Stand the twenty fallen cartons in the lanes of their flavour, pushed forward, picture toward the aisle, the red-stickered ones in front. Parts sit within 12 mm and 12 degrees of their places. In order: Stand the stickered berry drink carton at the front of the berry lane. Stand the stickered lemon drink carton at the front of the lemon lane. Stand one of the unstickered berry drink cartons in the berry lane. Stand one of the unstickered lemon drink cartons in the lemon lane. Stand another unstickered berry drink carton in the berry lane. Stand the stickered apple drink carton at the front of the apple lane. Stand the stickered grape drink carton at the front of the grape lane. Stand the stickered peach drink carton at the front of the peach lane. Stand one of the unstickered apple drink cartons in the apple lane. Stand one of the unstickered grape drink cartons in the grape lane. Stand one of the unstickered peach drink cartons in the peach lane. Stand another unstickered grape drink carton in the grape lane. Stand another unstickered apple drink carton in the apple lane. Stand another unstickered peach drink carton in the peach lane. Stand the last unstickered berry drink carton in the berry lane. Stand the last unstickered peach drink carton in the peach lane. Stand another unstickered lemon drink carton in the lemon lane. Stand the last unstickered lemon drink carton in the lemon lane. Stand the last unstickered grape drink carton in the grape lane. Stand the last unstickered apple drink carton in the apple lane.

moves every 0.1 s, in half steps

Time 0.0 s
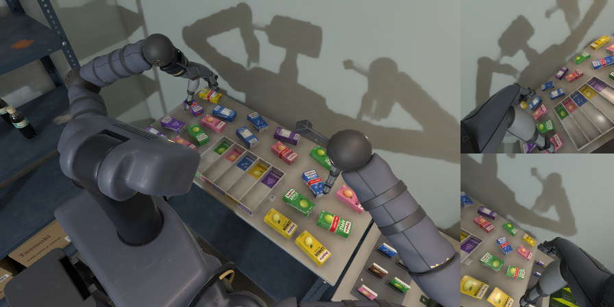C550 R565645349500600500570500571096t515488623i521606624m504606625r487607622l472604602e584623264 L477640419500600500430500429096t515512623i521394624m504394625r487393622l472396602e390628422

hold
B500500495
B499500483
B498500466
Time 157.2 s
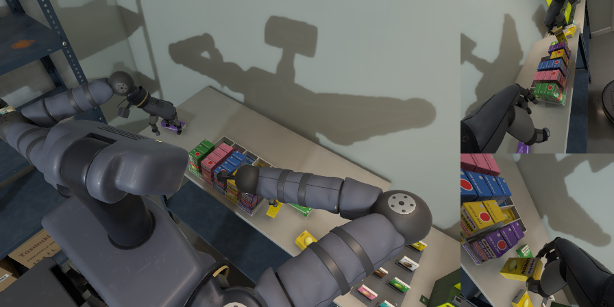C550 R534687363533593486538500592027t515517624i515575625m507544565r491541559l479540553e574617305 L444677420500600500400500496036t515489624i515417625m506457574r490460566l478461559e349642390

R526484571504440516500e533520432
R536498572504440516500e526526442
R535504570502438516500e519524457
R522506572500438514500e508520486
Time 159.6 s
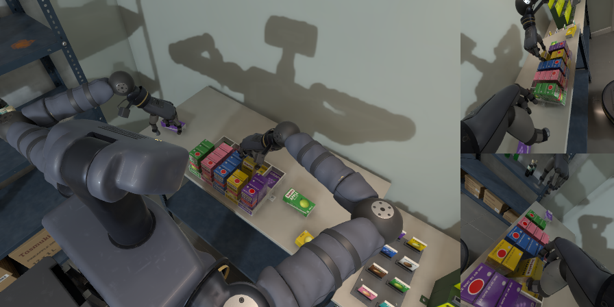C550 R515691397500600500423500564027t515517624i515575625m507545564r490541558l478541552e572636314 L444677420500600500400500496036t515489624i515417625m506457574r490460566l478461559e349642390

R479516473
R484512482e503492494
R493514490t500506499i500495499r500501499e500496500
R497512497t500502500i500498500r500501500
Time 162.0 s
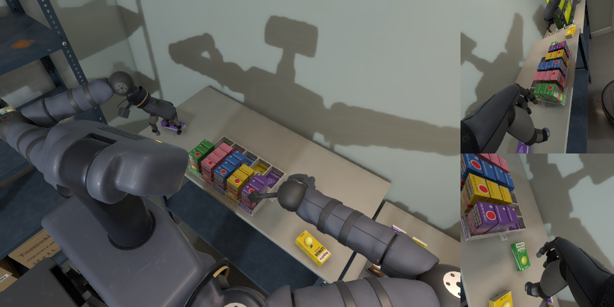C550 R551689355533594494520499598038t515511624i515583625m507544574r490541565l478539559e583623276 L444677420500600500400500496036t515489624i515417625m506457574r490460566l478461559e349642390

R556532437493558482500e501512510
R557538436490556482500e503516511
R549546425489556483500r500499501e502524516
R533554409487556485500e504534513
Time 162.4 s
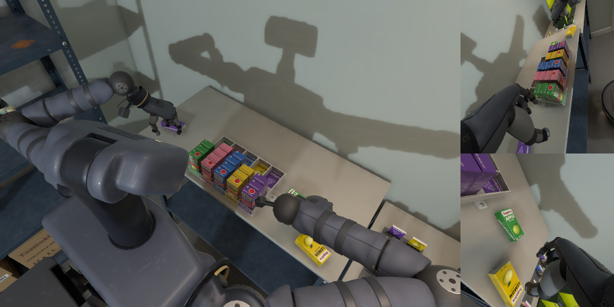C550 R562697339537589474558500581038t515511624i515583625m507544574r490540566l478539560e584627277 L444677420500600500400500496036t515489624i515417625m506457574r490460566l478461559e349642390

R525562415487548487500e503536514
R524570433487540490500
R518562459491526494500
R508546480
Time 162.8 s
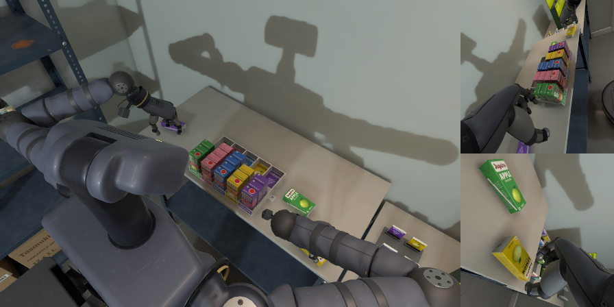C550 R566709327534585460576500565038t515511624i515583625m507544574r490540566l478539560e584635278 L444677420500600500400500496036t515489624i515417625m506457574r490460566l478461559e348641390

R503526494499502499500
hold
hold
hold
R499508501
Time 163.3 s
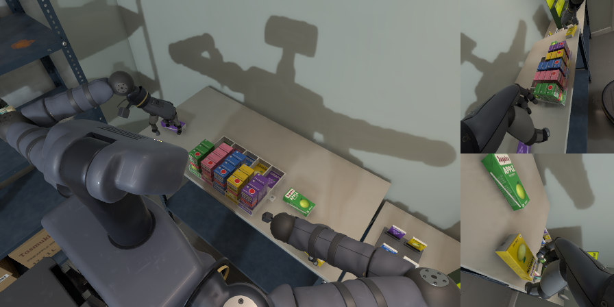C550 R567712326534585459577500564038t515511624i515583625m507544574r490540566l478539560e584637279 L444677420500600500400500496036t515489624i515417625m506457574r490460566l478461559e349641390

R499516501t501504500i500496500
R499520501t501505500i500495500
R500518500500498500500t500505500
R500512500t500504500i500495500
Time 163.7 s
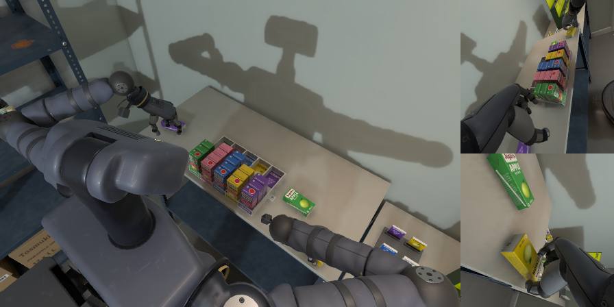C550 R566716327534585460576500565031t515515624i515579625m507544574r490540566l478539560e584639280 L444677420500600500400500496036t515489624i515417625m506457574r490460566l478461559e349641390

R500506500t500504500i500495500
hold
Rt500499500i500499500
Rt500504499i500496499m500500499r500500499l501500499
Rt501507499i501494499m500500497r500500497l501500497
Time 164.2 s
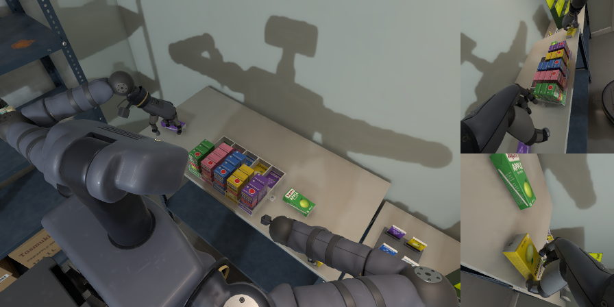C550 R566717327534585460576500565028t515516624i515575625m507544573r490540566l479539559e584640280 L444677420500600500400500496036t515489624i515417625m506457574r490460566l478461559e349641390

hold
Rt500508499i500493499m500500497r500500497
R499494501m500500497r500500497l501500497
R494476506m500500497r500500497
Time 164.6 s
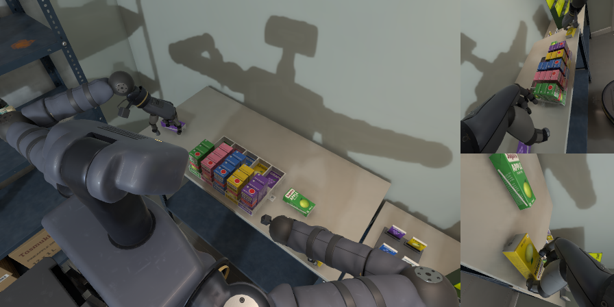C550 R566716327534585460576500565027t515518624i515575625m507544569r490540562l479539556e584640280 L444677420500600500400500496036t515489624i515417625m506457574r490460566l478461559e349641390

R490456513m500500497r500500497e499472510 Le500500500
R483436520503500503500m500500497r500501497l500501498e497460511
R475418528507498507500
R464406543510488510500i501493500m500501498
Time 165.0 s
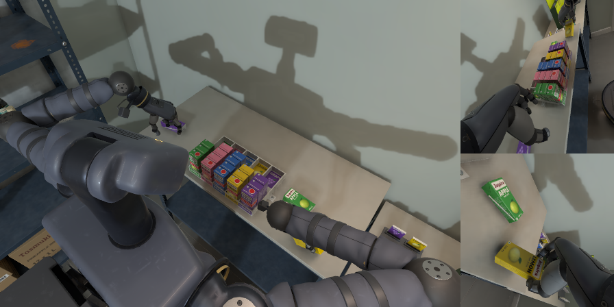C550 R562701332532587463575500566027t515518624i514575625m507544566r490540559l479540553e584632282 L444677420500600500400500496036t515489624i515417625m506457574r490460566l478461559e349642390

R459406555511474511500
R461420571511460511500m500501499r500501499l500501499
R470440582510448513500e494468494
R480466592509442514500e498478487
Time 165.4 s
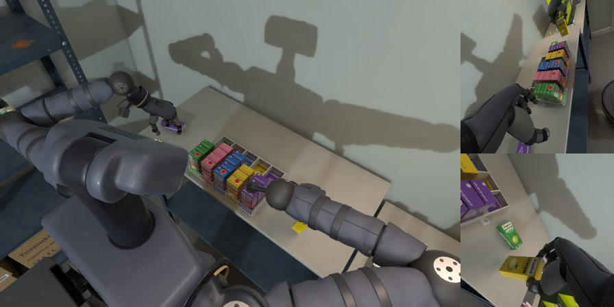C550 R554685349533592481550501587027t515518624i515575626m507545565r490541558l479541552e583624282 L444677420500600500400500496036t515489624i515417625m506457574r490460566l478461559e349641390

R489484596507442515500r499501499
R495496596506442514500
R497502595506442514500
R495504593504442516500
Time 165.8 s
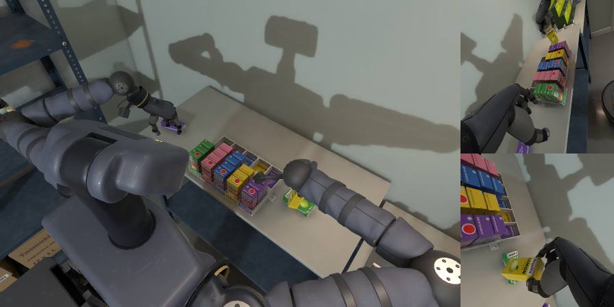C550 R552685368529596495513501599027t515518624i515575626m507545565r490542558l479541552e583624282 L444677420500600500400500496036t515489624i515417625m506457574r490460566l478461559e349642390

R492506593502442516500
R487506593499442516500
R478504594499442516500
R463502589497442514500e482516572
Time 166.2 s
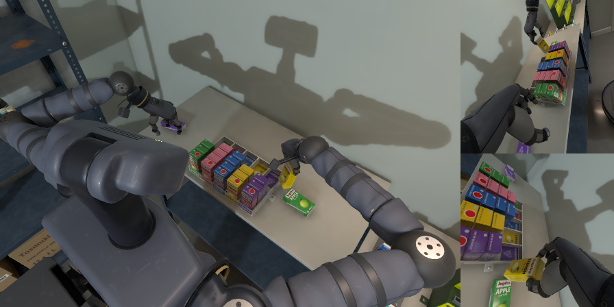C550 R548685388517598504470502595027t515518624i515575626m507545565r490542558l479541552e581627292 L444677420500600500400500496036t515489624i515417625m506457574r490460566l478461559e349642390

R445504581496442513500e474526586
R428502573494444514500e467536591
R418500563492446514500e458540591
R420500539492456511500e460530575
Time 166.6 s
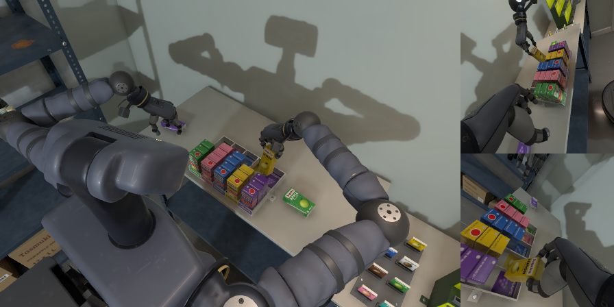C550 R532686405505600503434501575027t515518624i515575626m507545565r490542558l479541552e573633312 L444677420500600500400500496036t515489624i515417625m506457574r490460566l478461559e349641390

R429502515494470509500e472518545
R449502489497484506500e490508516
R467504473497496503500e504502493
R486504477e506496491
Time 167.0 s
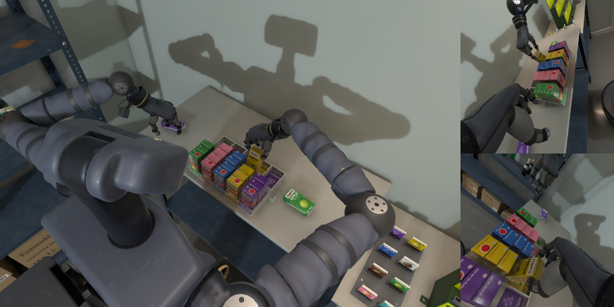C550 R520687403500600500423500564027t515518624i515575626m507545565r490542558l479541552e570636317 L444677420500600500400500496036t515489624i515417625m506457574r490460566l478461559e348641390

R497500492
R499498499499500501500
hold
hold
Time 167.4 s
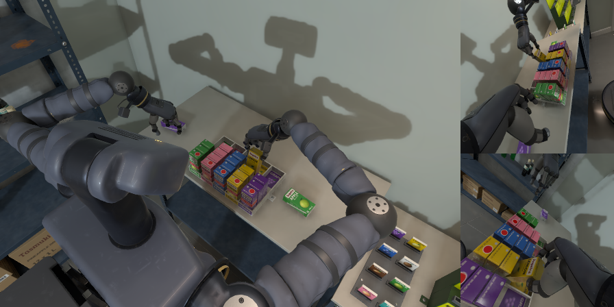C550 R519687403500600499424500565027t515518624i515575626m507545565r490542558l479541552e570635317 L444677420500600500400500496036t515489624i515417625m506457574r490460566l478461559e349642390

R509502506
R514506511
R509512508
R500518500
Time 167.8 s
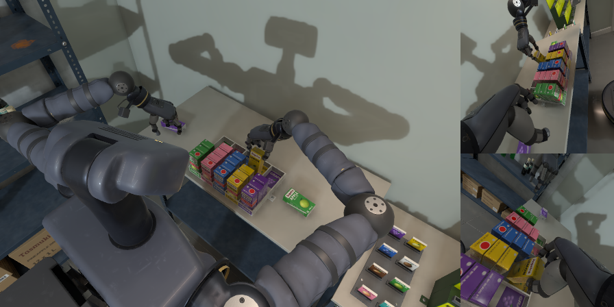C550 R521689404500600499424500564027t515518624i515575626m507545565r490542558l479541552e570637317 L444677420500600500400500496036t515489624i515417625m506457574r490460566l478461559e349642390

R491524489501500499500
R483526478
R477520472
R477516472
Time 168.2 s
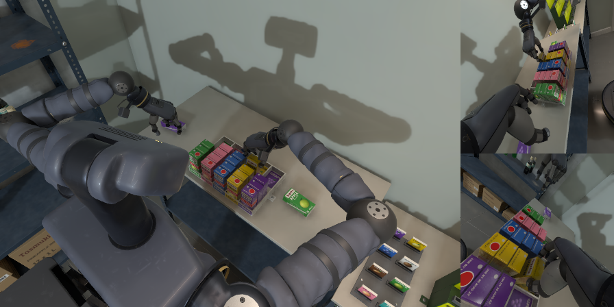C550 R517694400500600500424500564027t515518624i515575626m507545565r490542558l479541552e571639315 L444677420500600500400500496036t515489624i515417625m506457574r490460566l478461559e349642390

R484514482
R493514490t500505500i501495499e501498499
R497512497t500502500i500498500
R500510500t500499500i500501500
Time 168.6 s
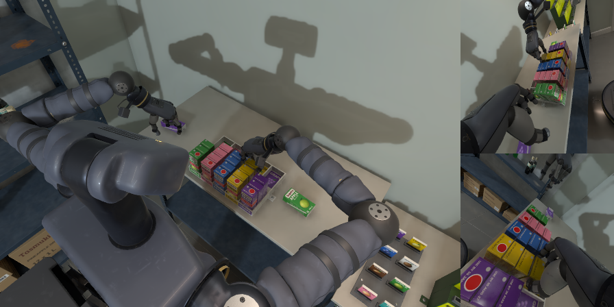C550 R516696398500600500424500565028t514517624i515575626m507545565r490542558l479541552e572639314 L444677420500600500400500496036t515489624i515417625m506457574r490460566l478461559e349642390

R500508500t500498500i500503500
Rt500497500i500504500
Ri500505500
Rt500498500
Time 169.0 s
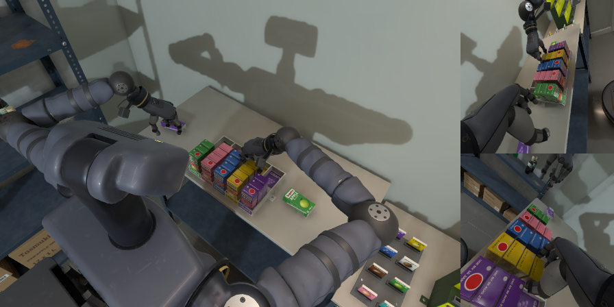C550 R516697398500600500424500564033t514514624i515578626m507545565r490542558l479541552e572639314 L444677420500600500400500496036t515489624i515417625m506457574r490460566l478461559e349642390

Ri500504500
Ri500503500
R500496500t500501500i500503500 L499500501
R501478499 L494508517500492500500
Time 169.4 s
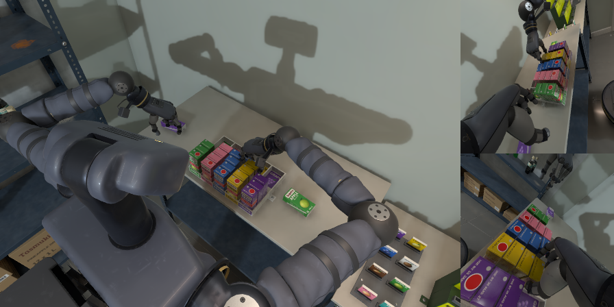C550 R516697398500600500424500564035t514513624i515581626m507545565r490542558l479541552e572639314 L444677420500600500400500496036t515489624i515417625m506457574r490460566l478461559e349642390

R507456496 L489518540500484500500
R534450480m500500501r500500501l500500501 L482528561500472500500
R563456461t500497500i500503500m500499503r500500502 L477536578500462500500
R590464448i500502500m500499505l500499504e535488428 L475542591500454500500
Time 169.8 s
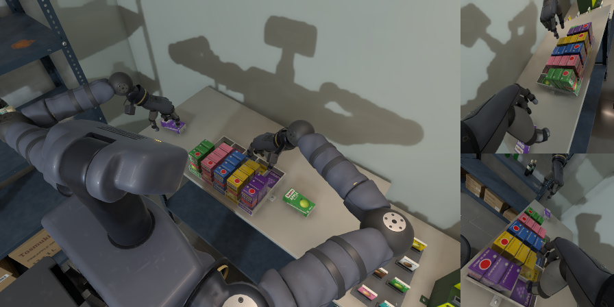C550 R523688394501600500424500565035t514513624i515582626m507545566r490542558l478541553e576636308 L440683432500600500403500477036t515489624i515417625m506457574r490460566l478461559e348642389

R604474440m500500506r500500502e535494416 L474546598501446501500
R611478435m500500506r500500502l500500503e530502415 L471550601501442501500
R610480434r500500502l500500502e523502419 L470554602501442501500e516494518
R610480437r500500502e518500425 L470558602503442500500e523498528
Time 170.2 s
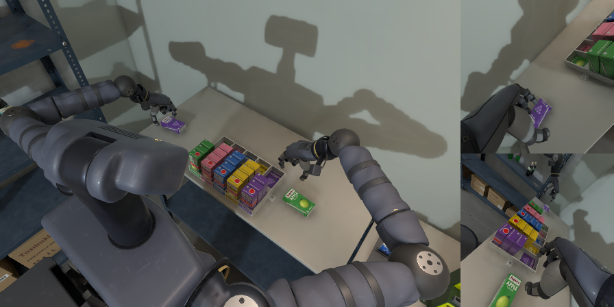C550 R550682379500600500424500565038t515511624i515583626m507544573r490542561l478540557e582635290 L433696457500600499424499435036t515489624i515417625m506457574r490460566l478461559e351640393

R610482437r500500502l500500502e512500431 L470562602503444500500
R608482438m499500501r500500502e508498441 L474562589501454499500
R604482440i500499500r500500502l501500501e505498452 L481560571500466500500
R586486450e503500463 L489548545501480501500
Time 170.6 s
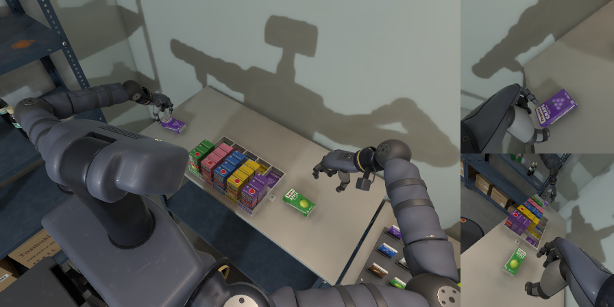C550 R573678366500600500424500565038t515511624i515583626m506544574r490542564l478540558e585635276 L427709474500600499447499415036t515489624i515417625m506457574r490460566l478461559e357639400

R562490463r500499501l501499501e501498479 L495534523
R534494480r500499501 L496520507
hold
R500500500r500499501
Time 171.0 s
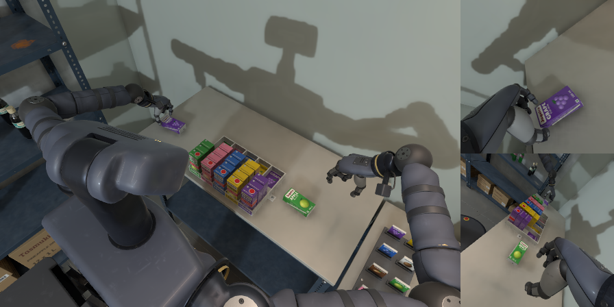C550 R579677362500600500424500564038t515511624i515583626m506544574r490541565l479539559e585635273 L427712476500600500448500414036t515489624i515417625m506457574r490460566l478461559e359639402

hold
hold
L501506499
L501512499t500497500i500503500
L501518499t500495500i500505500
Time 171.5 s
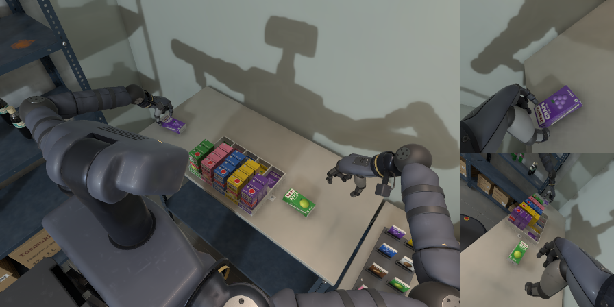C550 R579677362500600500424500564038t515511624i515583626m506544574r490540566l479539559e585635273 L427713476500600500448500414036t515489624i515417625m506457574r490460566l478461559e360639403

L500518500i500505500
L500512500t500496500i500505500
L500506500t500496500i500505500
Li501500500
